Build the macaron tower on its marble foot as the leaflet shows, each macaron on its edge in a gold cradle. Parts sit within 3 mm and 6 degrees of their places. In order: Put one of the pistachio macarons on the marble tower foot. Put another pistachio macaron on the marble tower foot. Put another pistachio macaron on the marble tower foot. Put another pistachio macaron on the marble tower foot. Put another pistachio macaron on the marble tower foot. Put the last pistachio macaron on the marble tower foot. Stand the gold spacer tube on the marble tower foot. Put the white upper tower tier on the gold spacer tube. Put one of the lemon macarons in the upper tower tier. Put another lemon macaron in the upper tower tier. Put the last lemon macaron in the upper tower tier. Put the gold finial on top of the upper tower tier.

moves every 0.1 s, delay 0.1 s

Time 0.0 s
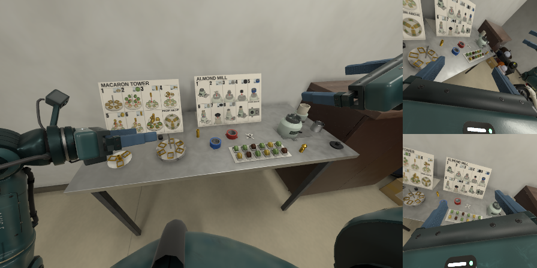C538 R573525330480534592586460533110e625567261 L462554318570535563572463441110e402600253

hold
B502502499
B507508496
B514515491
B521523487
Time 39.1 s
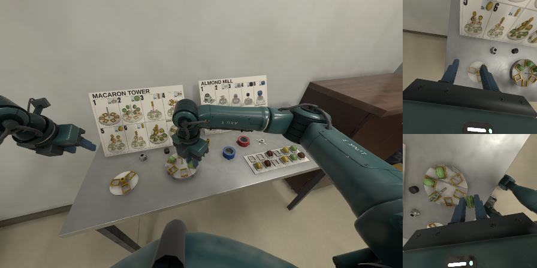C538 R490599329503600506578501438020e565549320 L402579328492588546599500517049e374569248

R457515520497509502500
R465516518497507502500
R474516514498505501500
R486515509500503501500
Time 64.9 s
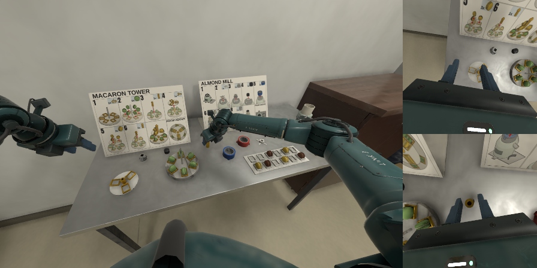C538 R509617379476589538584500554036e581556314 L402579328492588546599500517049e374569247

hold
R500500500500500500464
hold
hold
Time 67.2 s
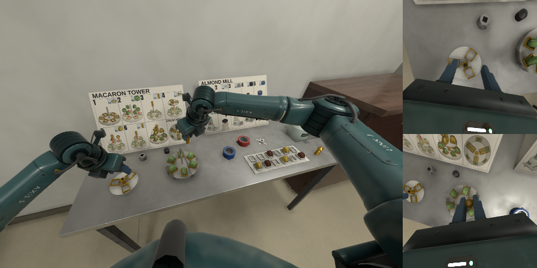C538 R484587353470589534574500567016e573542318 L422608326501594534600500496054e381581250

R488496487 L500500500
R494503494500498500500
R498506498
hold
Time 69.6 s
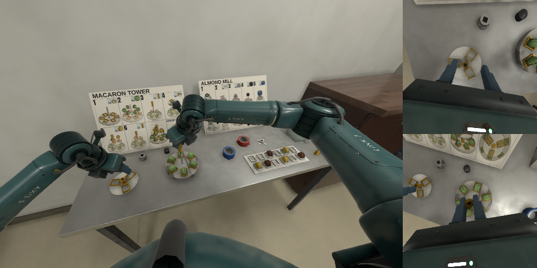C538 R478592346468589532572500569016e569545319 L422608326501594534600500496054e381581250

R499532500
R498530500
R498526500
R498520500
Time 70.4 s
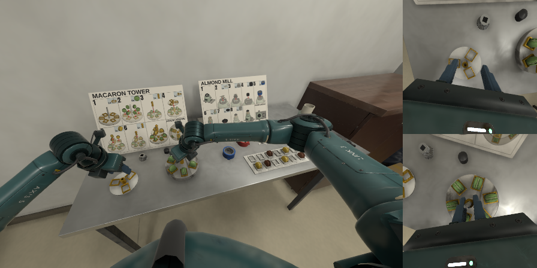C538 R478611346469589533572500570016e568555318 L422608326501594534600500496054e381581250

hold
hold
hold
hold
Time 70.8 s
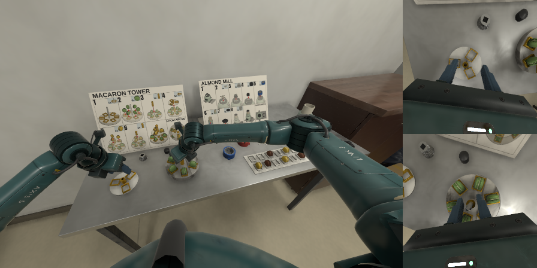C538 R478612346468589532571500571030e568555318 L422608326501594534600500496054e381581250

hold
R503492498e504491501 L498506499500500500480
R507482494e510489500 L496513498
R513474491e515486499 L495517497
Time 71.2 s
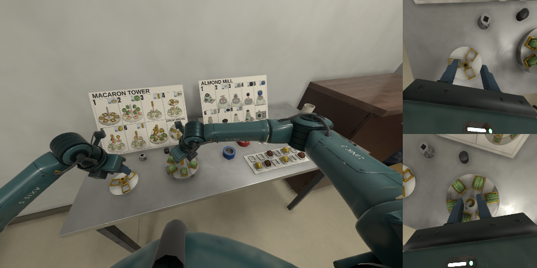C538 R478610346468589533571499571030e569554318 L422609326501594534600500496047e381581249

R519474488500501500500e521487497 L495518497
R530480489500504500500e528489494 L497518498
R541490490499508500500e535492490 L499517499
R551499491498510499500 L500514500
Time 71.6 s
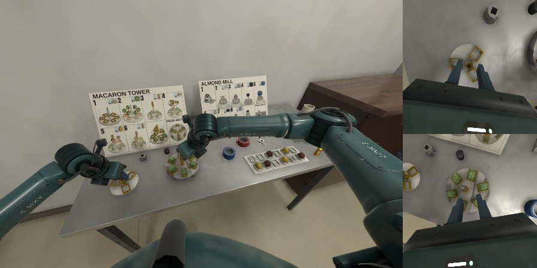C538 R488601341469589534573500568030e577549317 L420617325501594534600500496034e380582245

R555504492498511499500 L500510500
R557507494498511499500
R558508497498511499500
R558508500499510499500 L500500500
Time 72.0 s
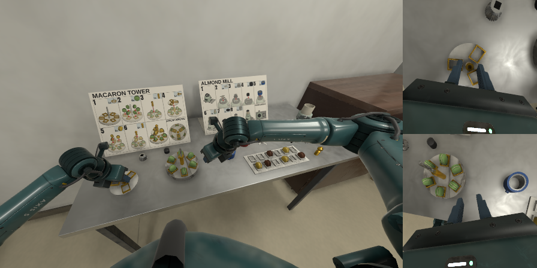C538 R511602338475590536583501556030e596548309 L420620325501594534600500496034e381583244

R558507502499510499500e539494466
R558507505498511499500
R557507507498512499500
R557508509498512499500
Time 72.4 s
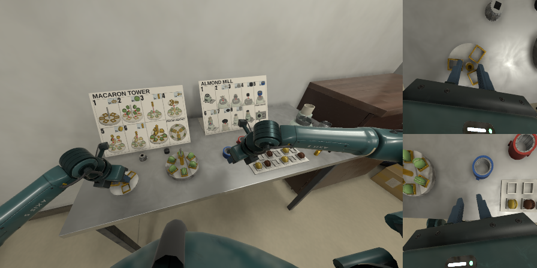C538 R535605339482591538591501542030e613547294 L420620325501594534600500496034e381583244

R555507511498511499500
R547506510498509499500
R539505509499508499500
R527503506500506499500
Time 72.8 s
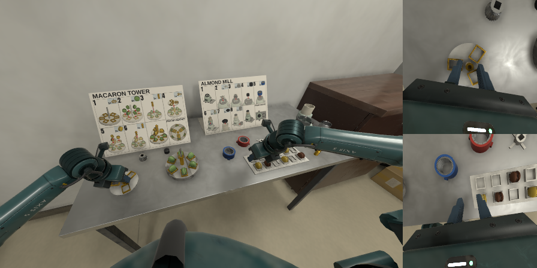C538 R557608343488592538596501528030e623545281 L420620325501594534600500496034e381584244

R518502504500504499500
R508501502
R503501501
hold
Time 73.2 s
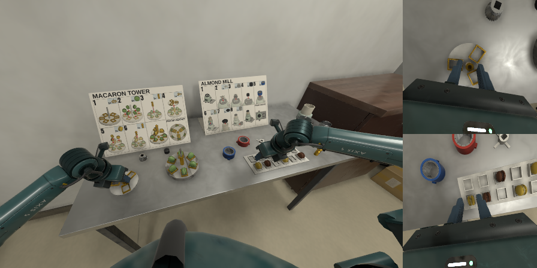C538 R563608344491592538597500523030e625545277 L420620325501594534600500496034e381584244

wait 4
L500500500500500500466
hold
hold
hold
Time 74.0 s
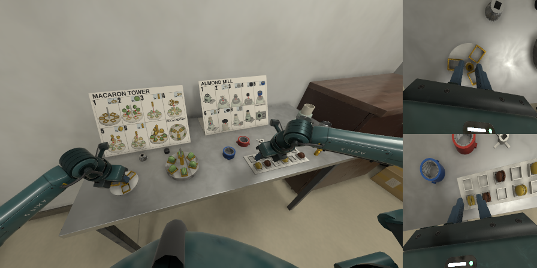C538 R563609344491592538597500523030e625545277 L420620325501594534600500496023e381584244

hold
hold
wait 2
L500491500
L501482500
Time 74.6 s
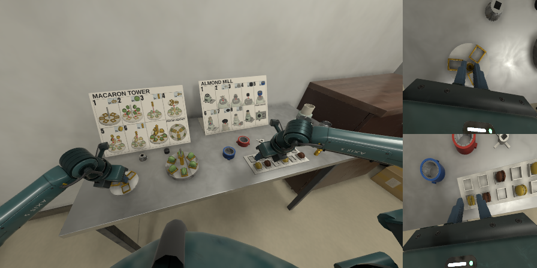C538 R563608344491592538597500523030e625545277 L420620325501594534600500496017e381584244

L504472501
L510468502500501500500
L523469503500505500500
L537473504500508500500
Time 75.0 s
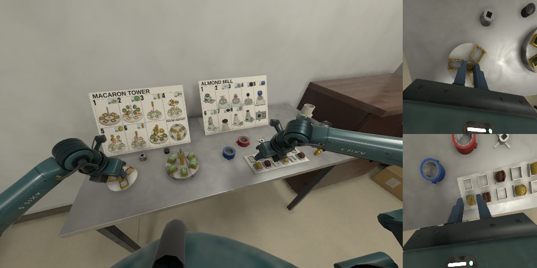C538 R563608344491592538597500523030e625545277 L422610325501594535600500496017e381581248

L546477505500510500500
L550479505500511500500e523498539
L552479505500511500500e518486540
L552479505500510500500e517478541
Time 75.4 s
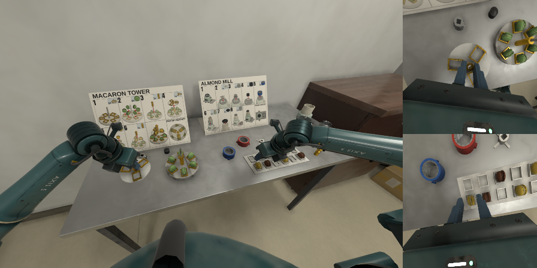C538 R563608344491592538597500523030e625545277 L440600327506594534598500482017e388581262

L550480505500510500500e518475539
L548481505500510499500e520475535
L542483504500509499500e519477529
L534486503500507500500e519484523
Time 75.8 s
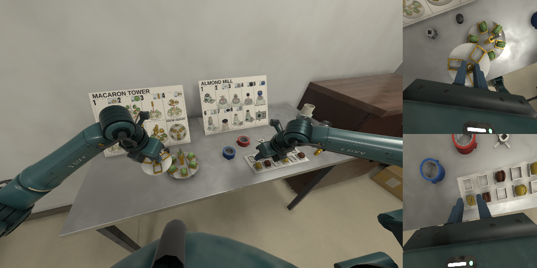C538 R563608344491592538597500523030e625545277 L461592329511594533595500468017e396572278

L524491502500505500500
L515494502500503500500
L507497501
hold
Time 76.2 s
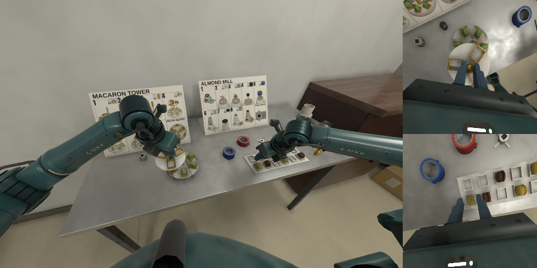C538 R563609344491592538597500523030e625545277 L472588331513594531592500461017e403567286

hold
L500500500
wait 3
L502500506
L504501513
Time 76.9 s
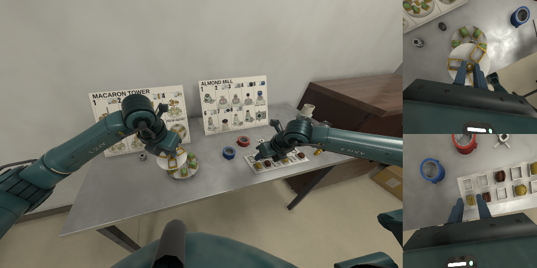C538 R563609344491592538597500523030e625545277 L473588331513594531592500461017e404567286

L507501520
L509501524
L509502524501499500500
L508502521
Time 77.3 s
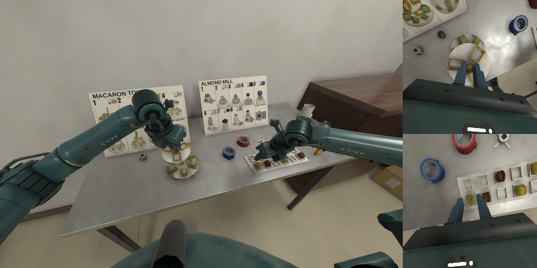C538 R563609344491592538597500523030e625545277 L476588339513594531592500461017e408566289

L505501515
L503500510
L502500505
L501500502500499500500
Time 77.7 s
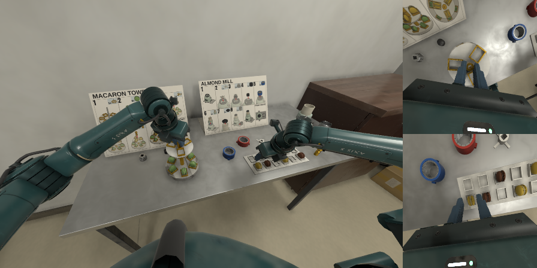C538 R563609344491592538597500523030e625545277 L478589345513594532592500462017e411565291

hold
hold
hold
L499502500
L499504499
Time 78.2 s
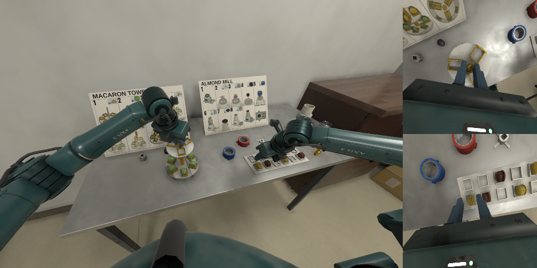C538 R563609344491592538597500523030e625545277 L478589345513594532593500462017e412565292

L499506499
L500506500
L500506500
L500505500
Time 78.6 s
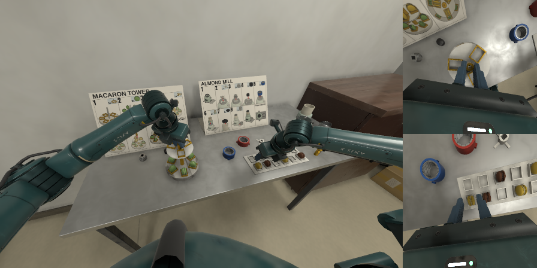C538 R563609344491592538597500523030e625545277 L478591345513594532593500463017e411566291

L500503500
hold
hold
L501508500
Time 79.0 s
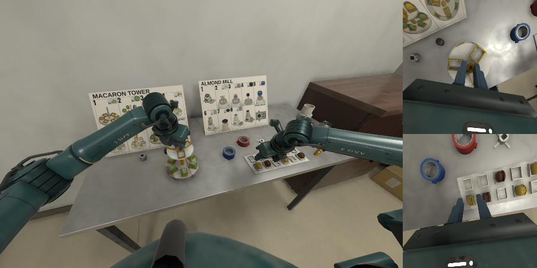C538 R563609344491592538597500523030e625545277 L478592345513594532593500462017e411566291

L501516500499501500500
L501521500
L501519500
L501515499
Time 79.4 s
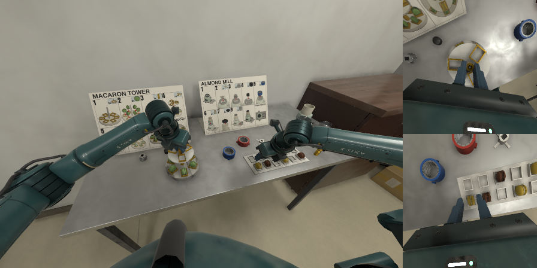C538 R563609344491592538597500523030e625545277 L478599345513594531592500462017e411569290

L501510500
L501505500
L501502500500500500513
hold
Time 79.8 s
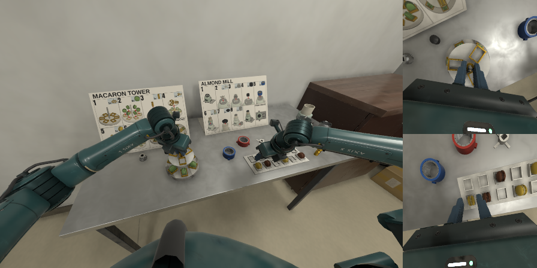C538 R563609344491592538597500523030e625545277 L478603345513594531592500462017e411571289

hold
hold
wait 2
R500508499 L498491497
R499516498 L497482494
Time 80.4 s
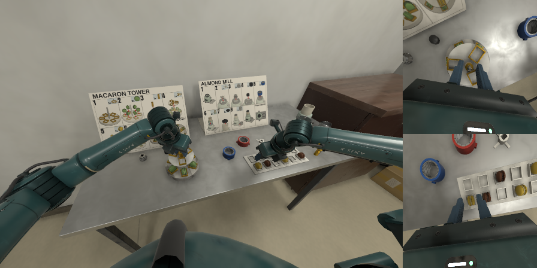C538 R563609344491592538597500523030e625545277 L478603345513594531592500462030e411571289

R499520497499499501500 L494474491
R499520498 L489472489500499500500
R500517499 L478473489501496500500
R500513500 L468478489502493499500
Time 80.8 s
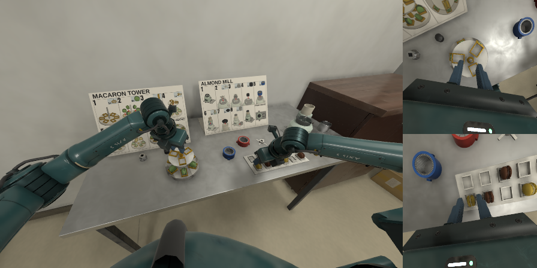C538 R563616343490592537597501524030e624547277 L475593342513594531593500462030e408567289

R500506500 L456486490502490499500
L449492491502489500500
L446494491502488500500
L446493491503488500500
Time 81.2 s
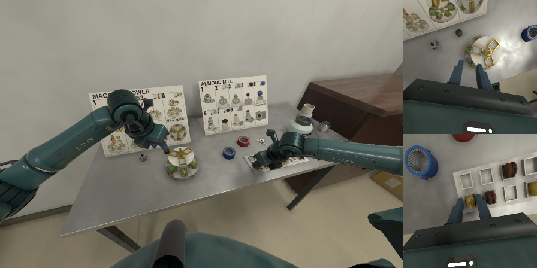C538 R563619343490592537597501524030e624548278 L459586338509593536597500474030e396565282

L446493491503488500500
L446493491503489500500
L446494491502489499500
L446494491502488499500
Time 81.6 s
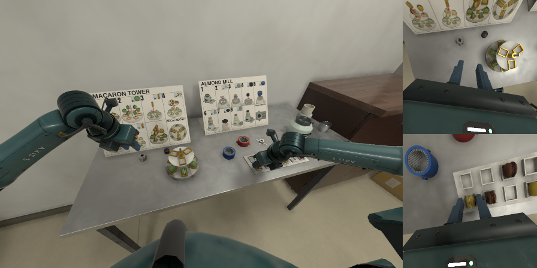C538 R563619343490592537597501524030e624548278 L436583334503591541600501491030e382563268

L447493491503488500500
L450493491503489500500
L456495492502491500500
L464496494502492500500
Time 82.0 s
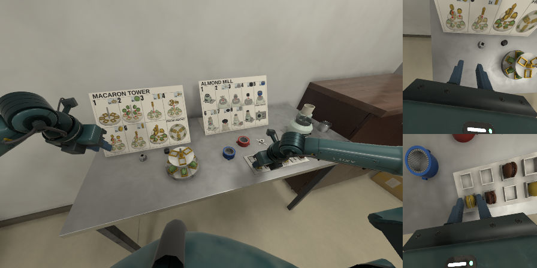C538 R563619343490592537597501524030e624548278 L414580330497589545600500508030e372559252

L475497496501494500500
L484498498501496500500
L492499499
hold
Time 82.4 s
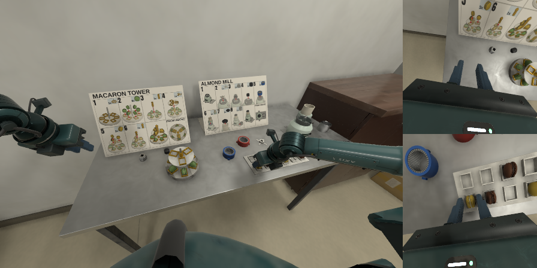C538 R563619343490592537597501524030e624548278 L402579328493588546599499516030e368556243

hold
hold
R500500500500500500489
hold
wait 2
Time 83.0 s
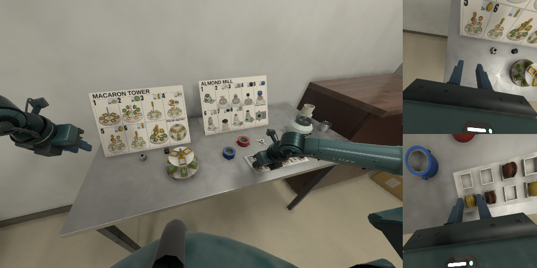C538 R563619343490592537597501524030e624548278 L402579328492588546599500517030e368556243

hold
hold
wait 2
R500491500
R498482500
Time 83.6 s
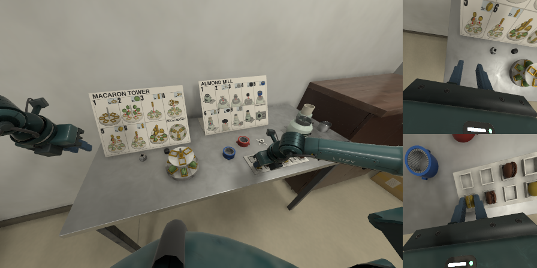C538 R563619343490592537597501524020e624548278 L402579328492588547599500517030e368556243

R488476502500496500500
R476476504500492500500e493495514
R461478506501488500500e486496525
R452482506501485500500
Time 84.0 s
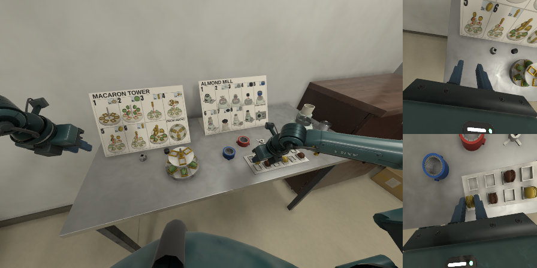C538 R558611344488592537596501530020e623546280 L402579328492588547599500517030e368556243

R447485506500483500500
R446484507500482501500 L500500500
R446484507501482501500
R446484507501483501500e468497532
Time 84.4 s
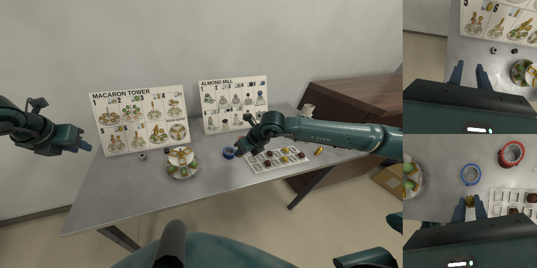C538 R537603347479592534586501551020e614546294 L402579328492588547599500517030e368556243

R446484507501483501500e465495531
R446484507501483501500e465495528
R447484506501482501500e462495526
R447485506501482501500
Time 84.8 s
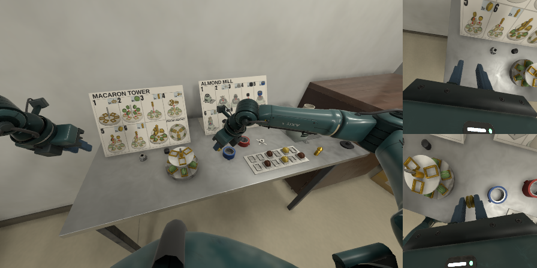C538 R514597350470591528571501571020e599544306 L402579328492588546599500517030e368556243

R449486505501482501500
R452488503501481501500
R457489502501481501500
R460491501501482501500
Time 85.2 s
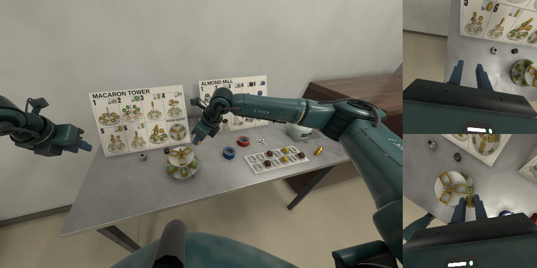C538 R493591352463591520549500587020e583543315 L402579328492588546599500517030e368556243

R458495497501487501500
R455499493500492501500
R462507489500494501500
R475515486501494500500
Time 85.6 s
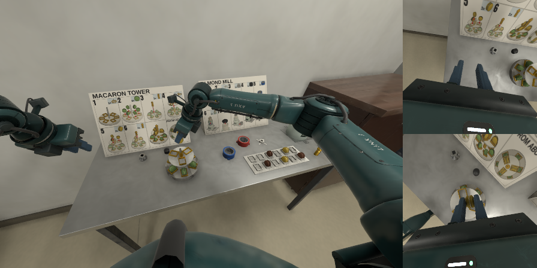C538 R475589351459590513531500595020e568543320 L402579328492588546599500517030e368556243

R489518490
R496514495
R500508499
hold
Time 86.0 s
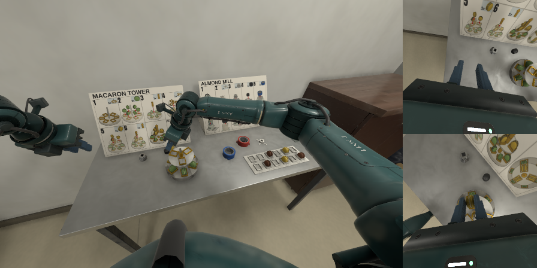C538 R468595348458590512526499597020e563546320 L402579328492588547599500517030e368556243

hold
hold
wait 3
R503504501499502501500
R506508502499503501500
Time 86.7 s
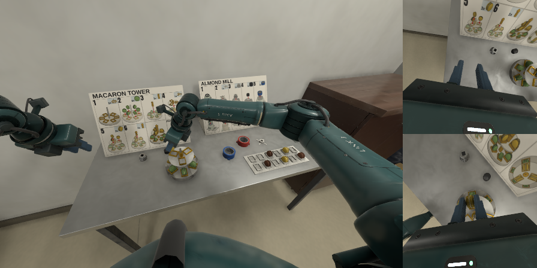C538 R468595347458590512526499597020e563547320 L402579328492588546599500517030e368556243

R506510502
R502509501
R500508500
R500507500
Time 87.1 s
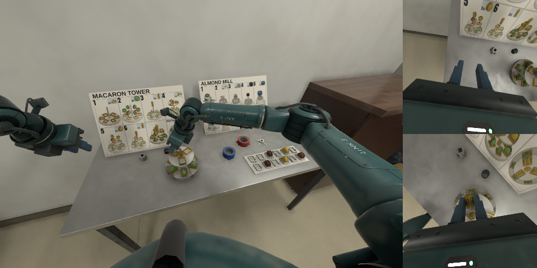C538 R470599348458590512529500596020e565549320 L402579328492588546599500517030e368556243

R500505500
R500502500500501500510
hold
R500500499500500500500
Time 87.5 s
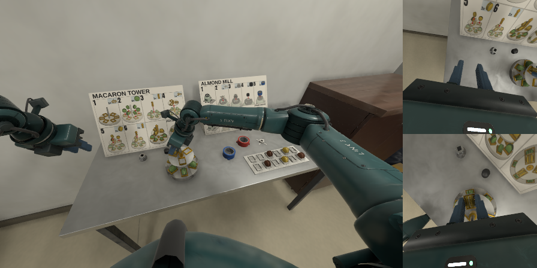C538 R470601348458590512529501596028e564550320 L402579328492588546599500517030e368556243

R500500500
hold
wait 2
R500491500
R502482500
